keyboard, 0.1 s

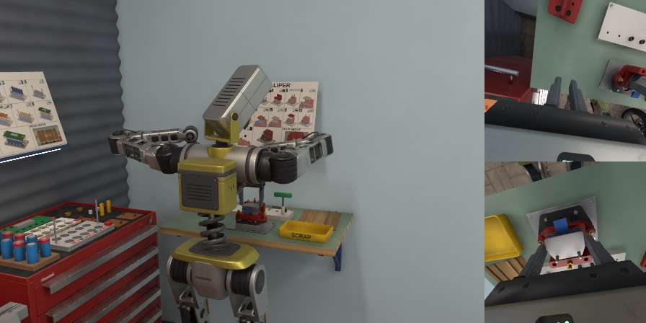R 29 546 1847, 0 100 1, -93 0 38, 76. L -207 469 1930, 5 99 13, 93 0 -37, 17. Base. Camera 651, 0 20 98, 100 1 0

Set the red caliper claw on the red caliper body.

R> d1 r3 z10 L> d1 f1 w3 z40
